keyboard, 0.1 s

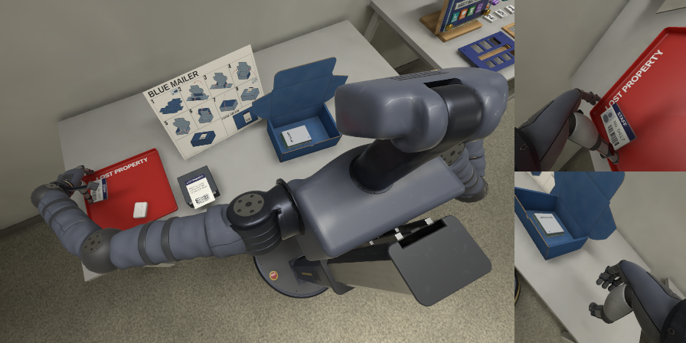R 498 713 539, 0 100 0, -69 0 72, 38, tips 15 20 124, 21 73 125, 4 73 125, -12 74 122, -27 76 109. L -629 822 281, -13 99 -3, 29 0 -96, 96, tips 15 12 123, 24 -106 124, 6 -106 125, -10 -40 67, -21 -38 61. Base. Camera 880, -1 92 38, 100 1 0

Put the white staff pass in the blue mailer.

L> f9
